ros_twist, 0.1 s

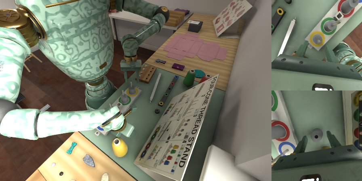R 468 -208 38, 0 26 -97, 100 0 0, 66. L 334 35 102, 13 -22 -97, -87 -50 0, 58. Base. Camera 668 -369 604, -41 52 -75, 83 56 -6

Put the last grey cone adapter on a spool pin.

right_twist: {linear: {x: 0.001, y: 0.000, z: -0.005}, angular: {x: 0.00, y: 0.00, z: 0.00}}
right_gripper: {position: 0.066}
left_twist: {linear: {x: 0.090, y: 0.125, z: 0.172}, angular: {x: 0.00, y: 0.00, z: 0.00}}
left_gripper: {position: 0.058}
cmd_vel: {linear: {x: 0.000, y: 0.000}, angular: {z: 0.00}}
